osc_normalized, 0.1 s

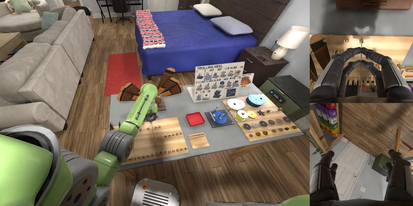R 180 -760 276, 11 -63 -77, 63 64 -44, 126, tips 18 -74 147, 18 74 147, -18 74 147, -18 -74 147. L 509 128 99, -5 -3 -100, 37 -93 1, 0, tips 18 5 145, 18 -6 146, -18 -6 146, -18 5 146. Base. Head 12 52. Camera 106 14 803, 60 13 -79, 21 -98 0

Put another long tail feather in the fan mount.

[0.000, 0.000, 0.000, 0.000, 0.000, 0.000, -1.00, 0.000, 0.000, 0.000, 0.000, 0.000, 0.000, 0.000, 0.000, 0.000, 0.000, 0.000, 0.000, 0.011, -0.014, 0.085, -0.011, -0.038, -0.049, 1.00, 0.000, 0.000, 0.000, 0.000, 0.000, 0.000, 0.000, 0.000, 0.000, 0.000, 0.000, 0.000, 0.000, 0.000, 0.000, 0.000, 0.000]
